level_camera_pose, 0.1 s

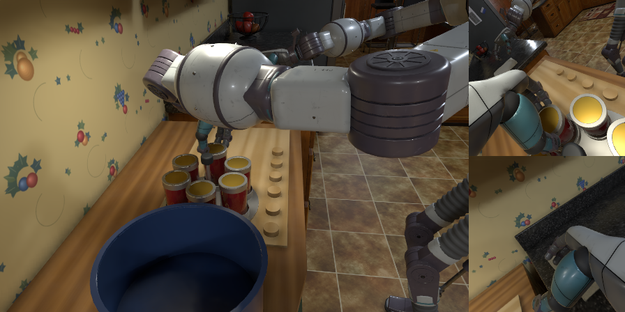R 52 388 1294, -68 54 -49, -59 -1 81, 78, tips 22 9 153, 30 107 154, 6 107 154. L -70 420 782, 0 100 2, -49 1 -87, 59, tips 22 -17 153, 34 -97 155, 8 -96 155. Base. Camera 551, -2 50 87, 100 4 0
R513597573432554451441499581078t500500500i500500500m500500500 L483605446500600502451501413059t500500500i500500500m500500500 B500500500

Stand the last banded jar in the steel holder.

L482608445499600502451501413044t502469494i497515497m501515496
